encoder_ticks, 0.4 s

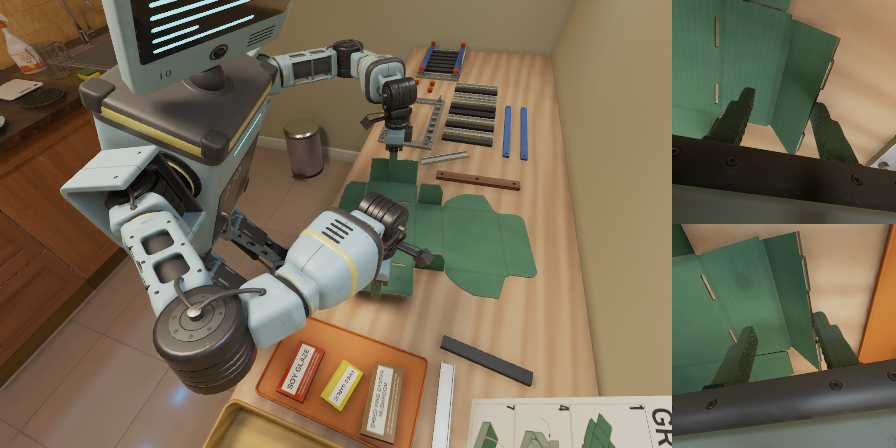R joints 125 47 -102 108 96 -80 61, 487 -216 77, 0 6 -100, -3 -100 -6, 57. L joints 111 44 -84 105 -92 91 -119, 495 194 77, 0 -5 -100, 1 100 -5, 58. Torso joints 407. Base. Camera 503 -587 677, -17 64 -75, 98 18 -7
3473,2584,887,3275,3135,1138,2747,57,3311,2544,1096,3248,1004,3083,691,58,407,0,0,2048

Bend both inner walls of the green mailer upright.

3454,2663,933,3281,3193,1183,2666,56,3288,2612,1149,3255,1070,3031,623,56,407,0,0,2048
